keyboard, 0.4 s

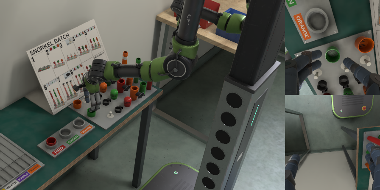R 296 1013 1737, 0 100 -1, -60 0 -80, 126, tips 0 -75 146, 12 74 147, -12 74 147. L -106 1153 1377, 0 100 0, -50 0 86, 42, tips 0 30 145, 12 -29 147, -12 -29 147. Base. Camera 1984, 6 62 79, 99 -10 0

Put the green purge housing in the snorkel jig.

L> d1 f4 w1
